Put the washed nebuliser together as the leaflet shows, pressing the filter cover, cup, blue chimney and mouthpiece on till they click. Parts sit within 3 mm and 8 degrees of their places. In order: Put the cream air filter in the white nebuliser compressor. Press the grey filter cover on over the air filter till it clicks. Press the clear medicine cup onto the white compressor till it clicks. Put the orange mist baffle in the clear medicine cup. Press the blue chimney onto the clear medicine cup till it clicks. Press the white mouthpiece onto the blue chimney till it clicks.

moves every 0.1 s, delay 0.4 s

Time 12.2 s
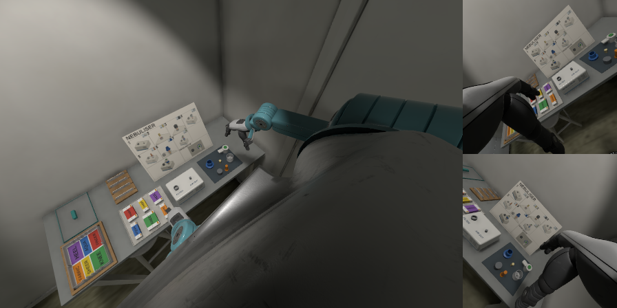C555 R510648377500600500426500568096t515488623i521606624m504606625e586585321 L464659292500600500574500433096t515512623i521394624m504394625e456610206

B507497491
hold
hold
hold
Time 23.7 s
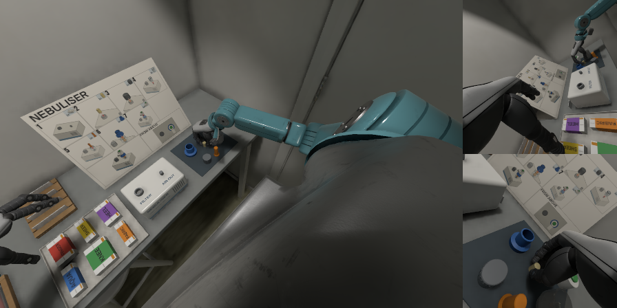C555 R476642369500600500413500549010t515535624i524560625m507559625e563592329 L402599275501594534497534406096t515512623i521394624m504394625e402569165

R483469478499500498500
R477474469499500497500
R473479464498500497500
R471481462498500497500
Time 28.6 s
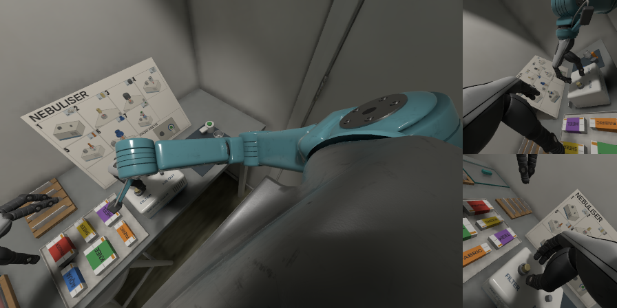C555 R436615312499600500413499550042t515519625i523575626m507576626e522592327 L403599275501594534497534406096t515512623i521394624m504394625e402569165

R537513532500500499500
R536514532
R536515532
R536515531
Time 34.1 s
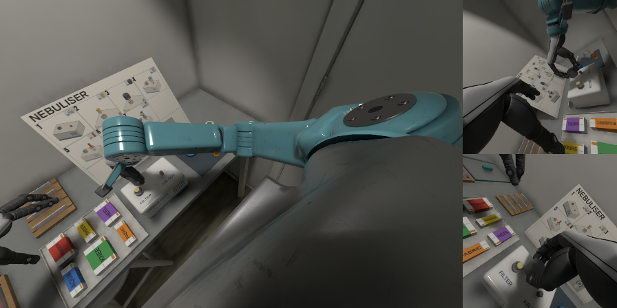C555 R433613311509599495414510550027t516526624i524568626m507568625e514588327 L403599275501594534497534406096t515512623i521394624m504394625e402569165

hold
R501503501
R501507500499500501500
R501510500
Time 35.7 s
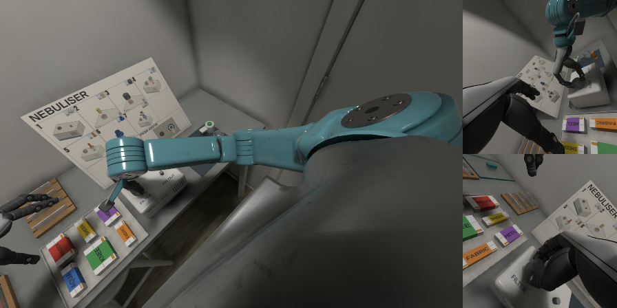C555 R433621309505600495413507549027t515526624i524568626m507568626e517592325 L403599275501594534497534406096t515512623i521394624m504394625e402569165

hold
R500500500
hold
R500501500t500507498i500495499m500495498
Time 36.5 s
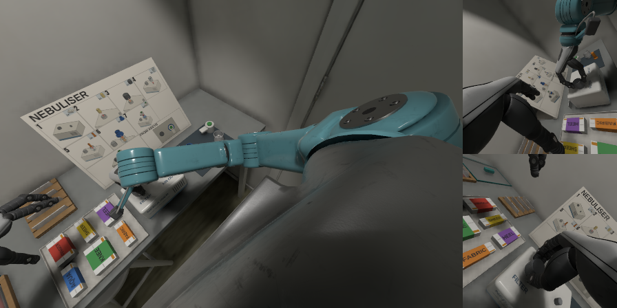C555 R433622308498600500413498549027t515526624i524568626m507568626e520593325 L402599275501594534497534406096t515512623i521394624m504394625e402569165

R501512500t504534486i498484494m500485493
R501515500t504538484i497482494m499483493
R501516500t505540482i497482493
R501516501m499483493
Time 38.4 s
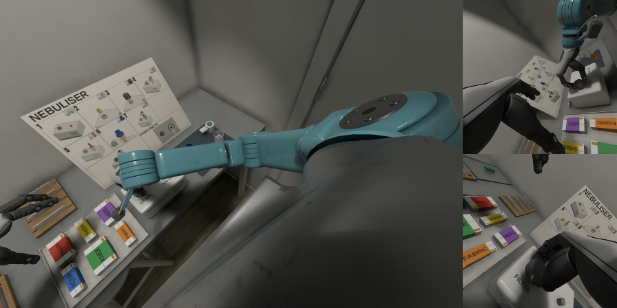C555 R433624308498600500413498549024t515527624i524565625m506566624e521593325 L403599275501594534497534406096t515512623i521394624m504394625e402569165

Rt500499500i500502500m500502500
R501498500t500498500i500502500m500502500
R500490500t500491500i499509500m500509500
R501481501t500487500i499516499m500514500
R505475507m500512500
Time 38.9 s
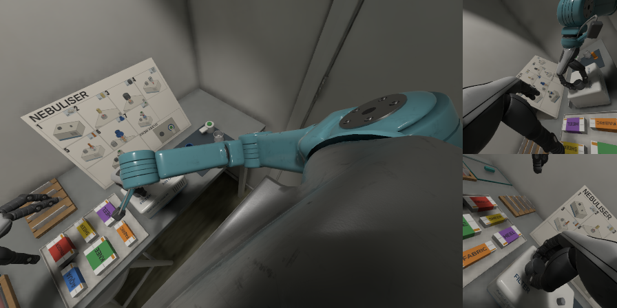C555 R433624308498600500413498549029t515525624i525568625m506568625e521593325 L402599275501594534497534406096t515512623i521394624m504394625e402569165

R512476514i500506500m500505500
R522485526t500498500
R531496535i500498501e536492523
R535503539
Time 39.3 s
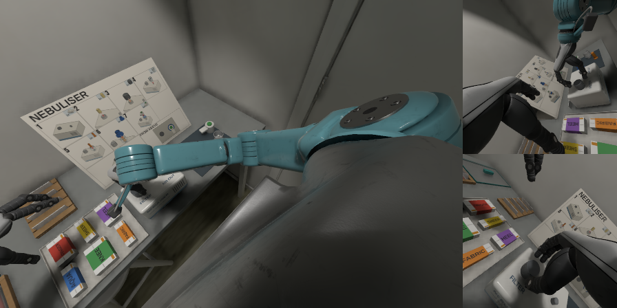C555 R434617310498600500413498549053t515514624i524582625m506581625e520592326 L402599275501594534497534406096t515512623i521394624m504394625e402569165

R535505539
R534508539
R533510539500500499500
R533512538
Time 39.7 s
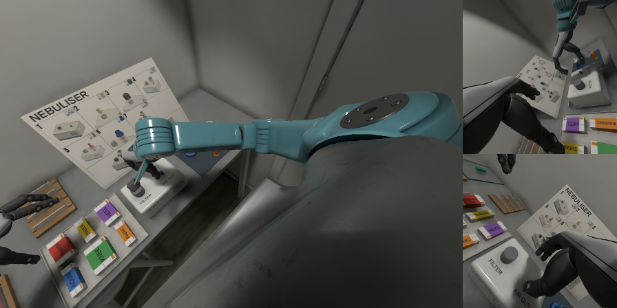C555 R445614323498600500413498549056t515512624i524582626m506582625e533588335 L403599275501594534497534406096t515512623i521394624m504394625e402569164

R534512538
R534512538
R534512538
R534512539500500499500e533475505
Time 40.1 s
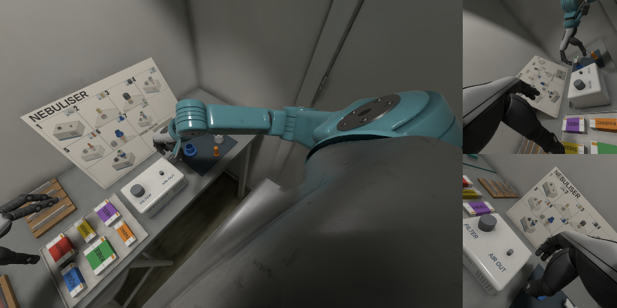C555 R460618340499600500413499549055t515512624i524582626m506581625e553583340 L402599275501594534497534406096t515512623i521394624m504394625e402569165

R533512539e528474504
R532511537
R531511534
R526509529
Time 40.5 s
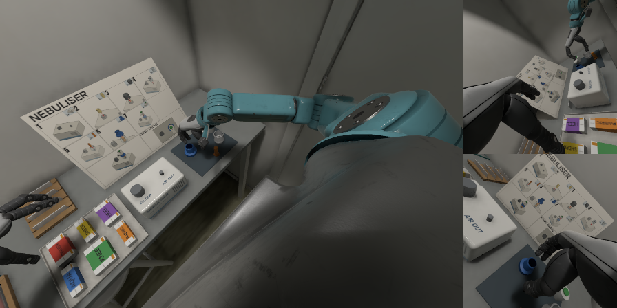C555 R475623357499600500413499549055t515512624i524582626m506581625e569574342 L403599275501594534497534406096t515512623i521394624m504394625e402569165

R520507523
R511504513
hold
hold
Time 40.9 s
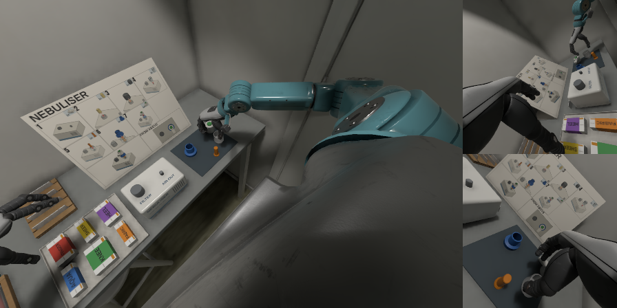C555 R487627371499600500413500549055t515512624i524582626m506581625e578565343 L402599275501594534497534406096t515512623i521394624m504394625e402569165

hold
hold
R500511500
R500522500
R500523500
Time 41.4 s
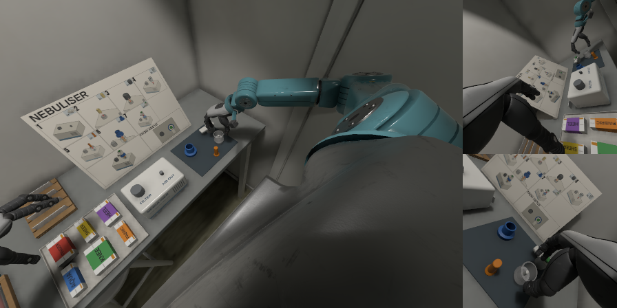C555 R490628375500600500413500549055t515512624i524582626m506581625e579563343 L402599275501594534497534406096t515512623i521394624m504394625e402569165

R500517500
R500510500
hold
hold
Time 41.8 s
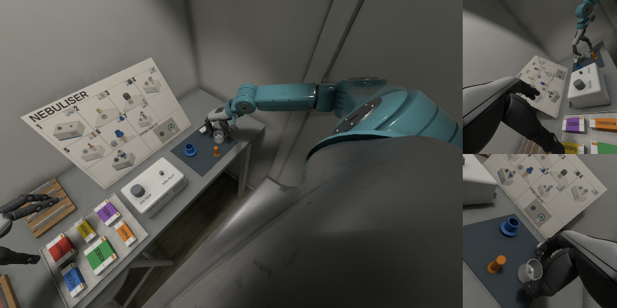C555 R490635375500600500413500549055t515512624i524582626m506581625e578567342 L402599275501594534497534406096t515512623i521394624m504394625e402569165

hold
Rt500506500i500494500m500495500
Rt500511500i500489500m500489500
Rt500503500i500499500m500499500
Rt501507499i499497499m500498499
Rt500502500i500496500m500497500
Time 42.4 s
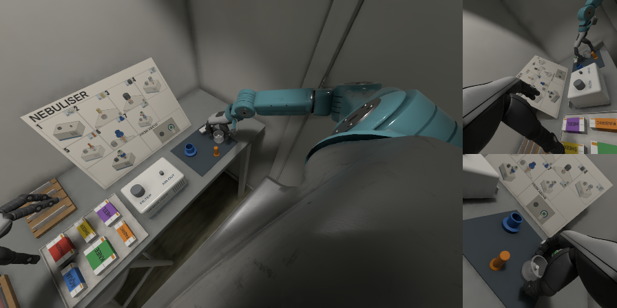C555 R490638375500600500413500549055t515512624i524582626m506581625e577568341 L402599275501594534497534406096t515512623i521394624m504394625e402569165

Rt500503500m500496500
Rt500499500m500496501
Rt500502500i500499500m500501500
Rt501507499i499498499m500499500
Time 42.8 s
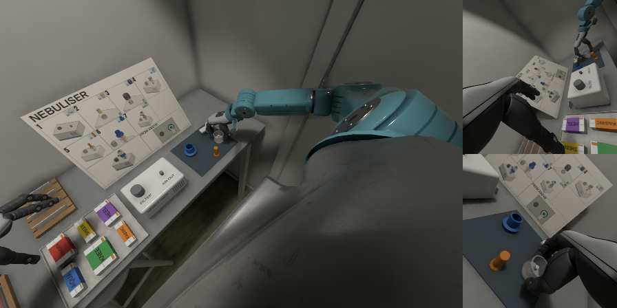C555 R490638375500600500413500549041t515520624i524576625m506576625e577568341 L402599275501594534497534406096t515512623i521394624m504394625e402569165

Rt501508499
Rt501508499i499497499m500497499
Ri500496499
R499500500t500506499
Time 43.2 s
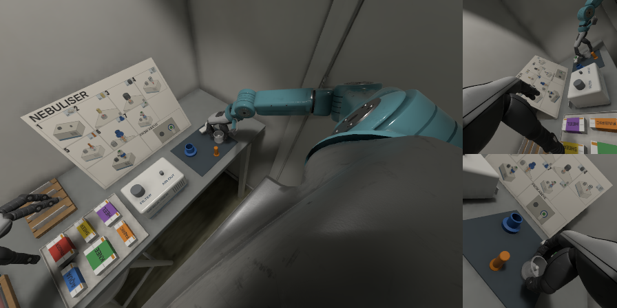C555 R490638375500600500413500549038t515519624i524572626m506573625e577568341 L402599275501594534497534406096t515512623i521394624m504394625e402569165

hold
hold
hold
R499488499
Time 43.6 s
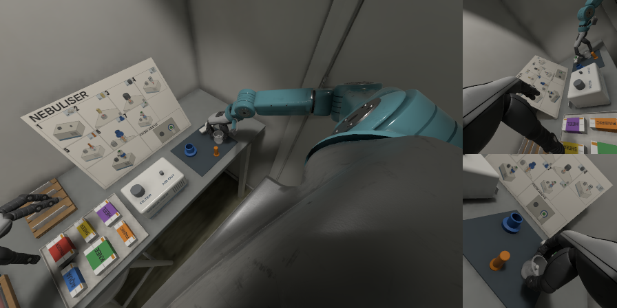C555 R490638375500600500413500549036t516521624i524573625m506573625e577568341 L402599275501594534497534406096t515512623i521394624m504394625e402569165

R497476497500500499500
R491469491
R483468483499500499500
R476470476498500498500
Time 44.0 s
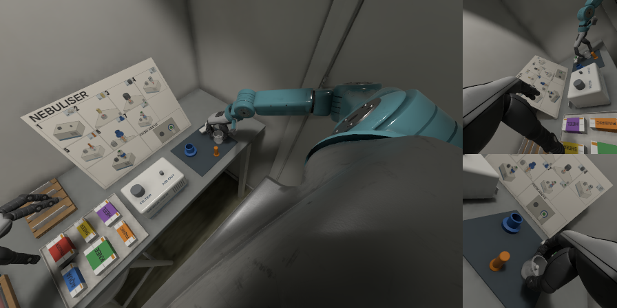C555 R490637375500600500413500549036t515521624i524572625m506573625e578568342 L402599275501594534497534406096t515512623i521394624m504394625e402569165

R471474471498500498500
R470477468499500498500
R470478468499500497500
R469478468
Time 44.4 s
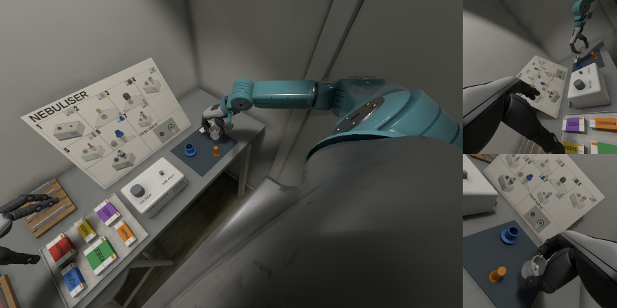C555 R485624369501600499413501549036t515521624i524572625m506573625e575567344 L402599275501594534497534406096t515512623i521394624m504394625e402569165

R468479467499500498500
R467483467498500498500
R467487466498500497500
R466492465e453508497
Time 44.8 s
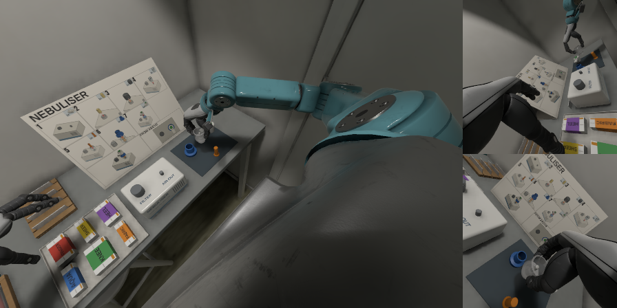C555 R472614356505600497413506549036t515521624i524572625m506573625e562573345 L402599275501594534497534406096t515512623i521394624m504394625e402569165

R466496465499500498500
R468502467499500498500
R472507470499499498500
R482514480499499498500
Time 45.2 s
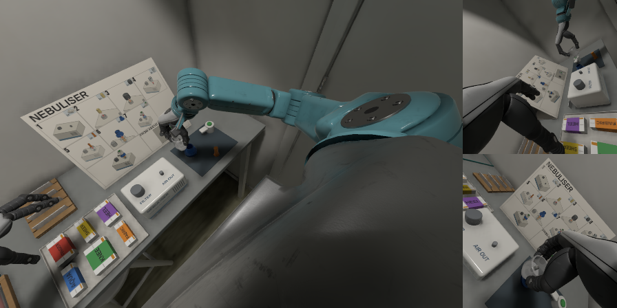C555 R458607341508600495414510549036t515521624i524572625m506573625e542578345 L402599275501594534497534406096t515512623i521394624m504394625e402569165

R491518491499500499500
R497513497
hold
R500501500
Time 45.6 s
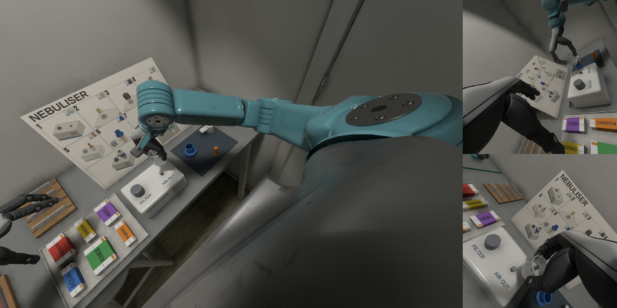C555 R446608327512599494414513549036t515521624i524572625m506573625e527581340 L403599275501594534497534406096t515512623i521394624m504394625e402569165

hold
R500501500
R500504500
R500508500501500499500
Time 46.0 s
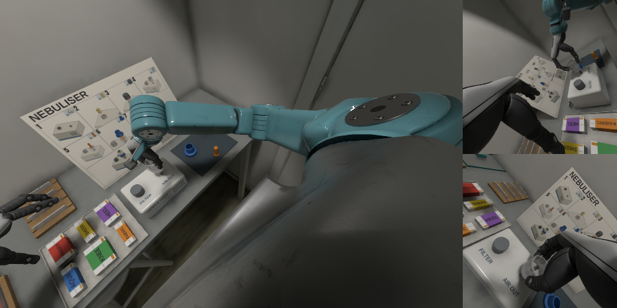C555 R444613326512599493414514549036t515521624i524572625m506573625e527582339 L403599275501594534497534406096t515512623i521394624m504394625e402569165

R501508500
R500505500
R501502500
R502501499
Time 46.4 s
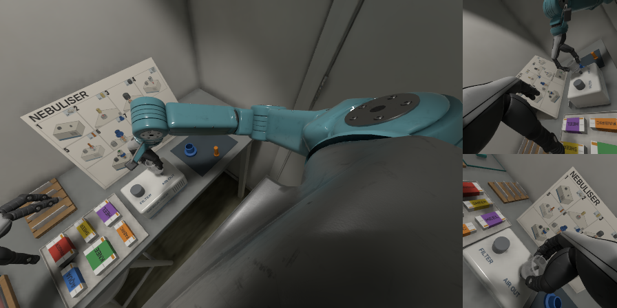C555 R444615326513599494414514549036t515521624i524572625m506573625e527583338 L402599275501594534497534406096t515512623i521394624m504394625e402569165

R503501498500500501500
R504502498501500502500
R503502498503500504500
R502502498504500506500
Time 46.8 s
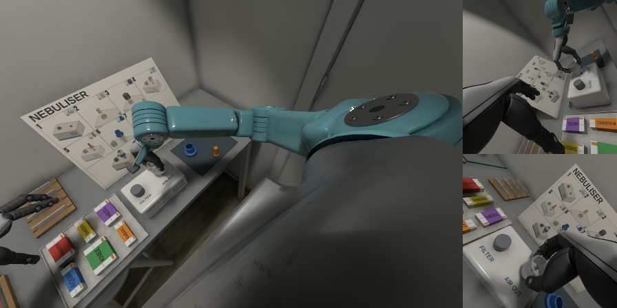C555 R445616326513599494414514549036t515521624i524572625m506573625e527583338 L402599275501594534497534406096t515512623i521394624m504394625e402569165

R502502499504500507500
R502502499503500506500
R501501499502500504500
hold
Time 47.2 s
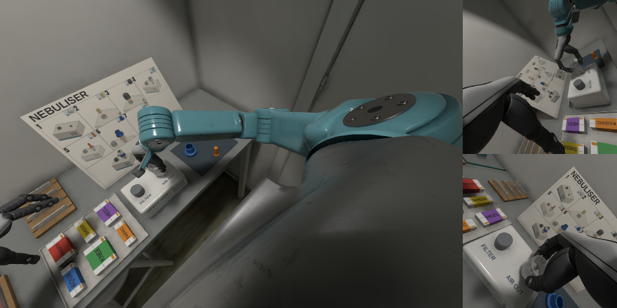C555 R446617325507600498413507549036t515521624i524572625m506573625e531585338 L403599275501594534497534406096t515512623i521394624m504394625e402569165

R500500500
hold
Rt501510498i499495499m500496499
R500504500t502523494i498488498m500490497
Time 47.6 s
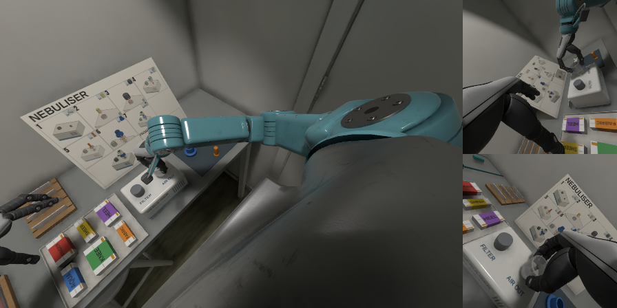C555 R446617325501600501413500550036t515521624i524572625m506573625e534586337 L403599275501594534497534406096t515512623i521394624m504394625e402569165

R500508500t504536487i498482495m500484494
R500509500t504539484i498479494m500482493
R500510500t504540484m500482494
R500513500
R500515500
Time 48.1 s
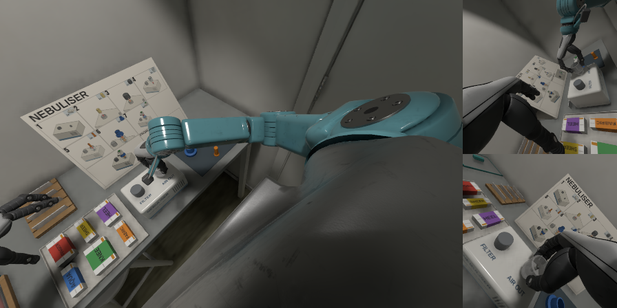C555 R446619325501600501413500550034t516523624i524571625m506572624e534587337 L402599275501594534497534406096t515512623i521394624m504394625e402569165

R500517501t504539484m499482494
R500518501
hold
hold
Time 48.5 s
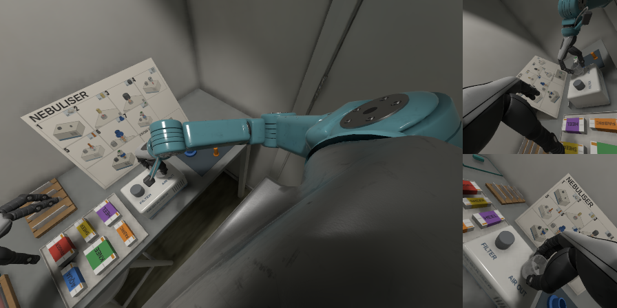C554 R445620325500600502413499550033t515523624i525570625m507571624e534587337 L402599275501594534497534406096t515512623i521394624m504394625e401569165

hold
R501509500
R501503500
R501500500e499496503
R501497500
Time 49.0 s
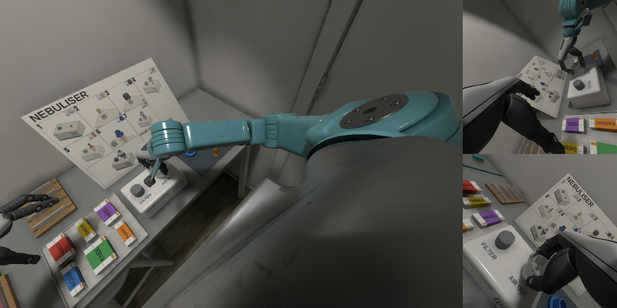C554 R445620325499600502413498550033t514521624i524569624m506569623e534587337 L402599275501594534497534406096t515512623i521394624m504394625e401569165

R500497500
hold
hold
R500499500t502521495i498490498m500491498
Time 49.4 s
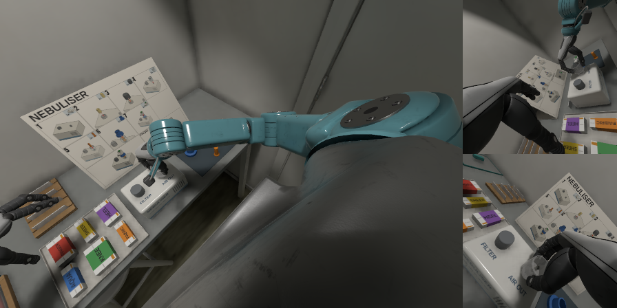C555 R446619325501600501413500550033t515522624i525570625m506570624e535586337 L403599275501594534497534406096t515512623i521394624m504394625e402569165

R500501500t499500500i500499500m500499500
Rt500499500i500501500m500501500
Rt500499500i500502500m500502500
Rt500499500i500502500m500502500
R500500500t500498500i500503500m500503500
R500492500t500492499i500509500m500509500
R501482500i499510500m500510500
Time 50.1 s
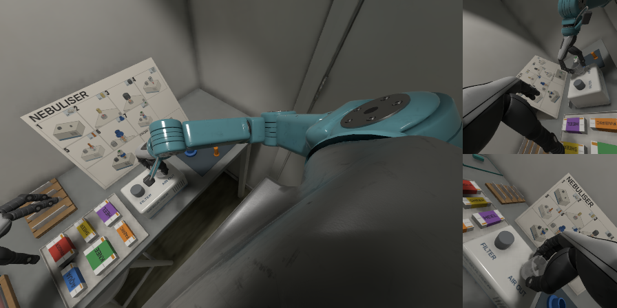C555 R446619325500600501413500550038t515519624i525572625m506572624e535586337 L402599275501594534497534406096t515512623i521394624m504394625e402569165

R502473502t501494500i499506500m500507501
R507470506t501498500i499502500m500502500
R520480515
R532495524m500499500
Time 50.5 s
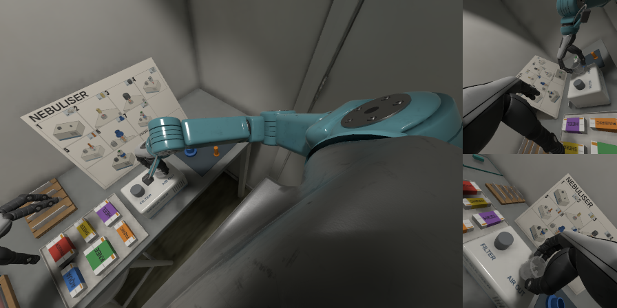C555 R446616325501600501413500550052t514513624i525579625m506580625e534585338 L402599275501594534497534406096t515512623i521394624m504394625e402569165

R537508528499500500500
R536516528
R535520528
R535522527
